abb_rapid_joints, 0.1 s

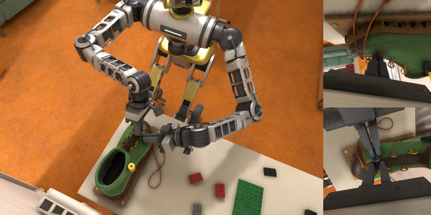R joints 90 9 -80 85 71 -88 -18, 506 47 125, 34 12 -93, 94 2 34, 16. L joints 48 40 -39 94 -82 64 -67, 514 87 106, 20 -84 -50, 94 2 34, 5. Torso joints 236. Base. Camera 793 255 862, -48 -20 -85, -43 90 3
T_ROB_R: MoveAbsJ [89.7,8.8,-80.3,84.9,71.4,-87.8,-17.5], vmax, fine, tool0;
T_ROB_R: g_MoveTo 15.6;
T_ROB_L: MoveAbsJ [48.1,39.8,-39.3,94.3,-81.6,64.5,-67.4], vmax, fine, tool0;
T_ROB_L: g_MoveTo 4.7;
Set_torso [235.9];
Set_base [0.0,0.0,0.0];

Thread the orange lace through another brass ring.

T_ROB_R: MoveAbsJ [89.7,8.7,-80.3,84.7,71.3,-87.7,-17.6], vmax, fine, tool0;
T_ROB_L: MoveAbsJ [48.3,39.5,-39.6,94.6,-82.0,64.3,-66.7], vmax, fine, tool0;
T_ROB_L: g_MoveTo 0.5;
